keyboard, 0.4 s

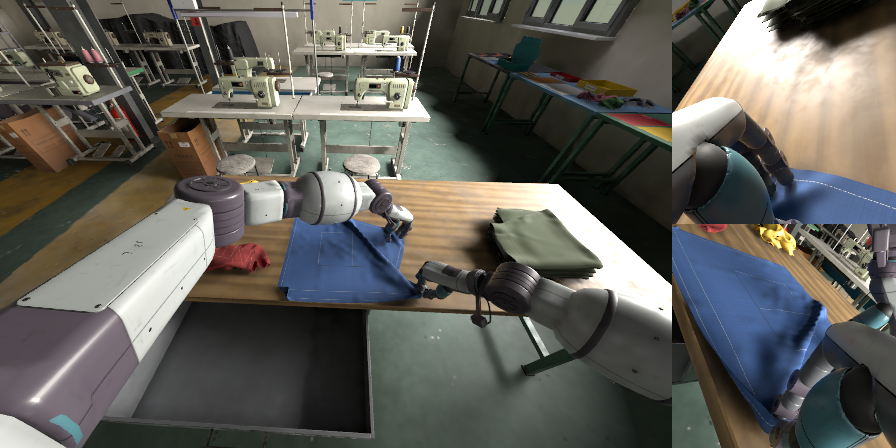R 274 641 344, -8 99 11, -62 -13 77, 0, tips 22 49 153, 31 62 155, 8 60 154. L 229 650 584, -1 100 1, -89 -1 -45, 36, tips 21 -30 153, 30 -86 155, 6 -87 154. Base. Head 0 45. Camera 1471, 0 71 71, 100 0 0

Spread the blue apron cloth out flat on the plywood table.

L> f2
